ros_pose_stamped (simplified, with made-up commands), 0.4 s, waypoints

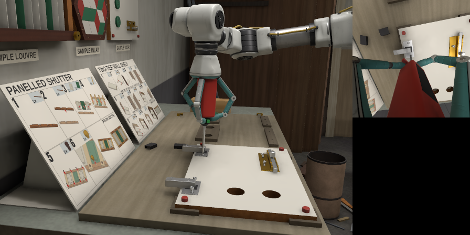R 578 -217 115, 0 0 -100, -34 94 0, 25, tips 0 -19 166, 20 9 166, -13 10 166. Base. Camera 956 596 360, -33 -91 -23, -94 34 1
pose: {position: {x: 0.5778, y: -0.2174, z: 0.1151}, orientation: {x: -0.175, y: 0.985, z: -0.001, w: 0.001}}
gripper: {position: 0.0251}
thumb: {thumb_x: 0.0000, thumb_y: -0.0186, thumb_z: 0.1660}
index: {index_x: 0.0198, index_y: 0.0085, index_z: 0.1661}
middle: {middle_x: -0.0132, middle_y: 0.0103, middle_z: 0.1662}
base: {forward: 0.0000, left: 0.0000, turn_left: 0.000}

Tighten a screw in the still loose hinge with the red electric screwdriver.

pose: {position: {x: 0.5760, y: -0.2179, z: 0.1173}, orientation: {x: -0.283, y: 0.959, z: 0.001, w: -0.002}}
gripper: {position: 0.0099}
thumb: {thumb_x: 0.0000, thumb_y: 0.0013, thumb_z: 0.1549}
index: {index_x: -0.0113, index_y: -0.0018, index_z: 0.1456}
middle: {middle_x: 0.0056, middle_y: -0.0079, middle_z: 0.1502}
base: {forward: 0.0001, left: -0.0001, turn_left: 0.000}
